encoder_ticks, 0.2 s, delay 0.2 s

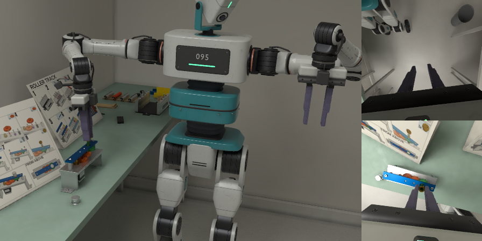R joints 102 82 -106 119 -87 84 -62, 361 -365 142, -1 7 -100, -99 -14 0, 21. L joints 104 71 -77 100 100 -115 -146, 405 406 318, -1 0 -100, -4 100 0, 40. Torso joints 390. Base. Camera 1656 297 719, -92 -22 -33, -25 97 4
3211,2983,841,3402,1058,2999,1346,21,3234,2856,1167,3180,3182,738,383,40,390,0,0,2048

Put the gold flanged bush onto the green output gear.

3210,2965,840,3423,1020,3017,1389,0,3234,2857,1167,3181,3182,738,383,40,390,0,0,2048
